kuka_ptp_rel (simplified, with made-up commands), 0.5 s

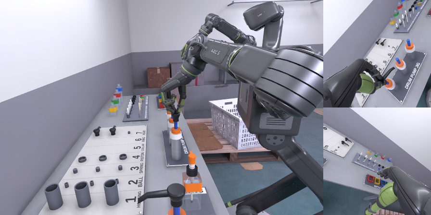R joints 21 118 23 113 117 -84 31, 326 -345 334, 0 0 -100, 100 0 0, 96, tips 15 -12 123, 21 106 124, 4 106 125, -13 107 122, -28 104 102. L joints 139 66 -108 133 95 -76 55, 363 206 196, -4 0 -100, -98 22 4, 2, tips 14 -37 125, 23 -54 125, 6 -54 125, -10 -40 66, -21 -39 59. Torso joints 341. Base. Camera 281 833 413, 20 -93 -31, -98 -19 -4

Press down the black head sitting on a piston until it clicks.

R: PTP_REL {A1 -0.28, A2 0.26, A3 0.15, A4 -0.08, A5 0.11, A6 0.16, A7 0.04}
L: PTP_REL {A1 -1.07, A2 0.32, A3 -0.31, A4 0.34, A5 -0.97, A6 0.41, A7 0.18}
L: GRIP(3.8)
L: SET_thumb({thumb_x 1.2, thumb_y -1.3, thumb_z -0.3})
L: SET_index({index_x 0.9, index_y -1.9, index_z 1.4})
L: SET_middle({middle_x -0.2, middle_y -1.1, middle_z 0.2})
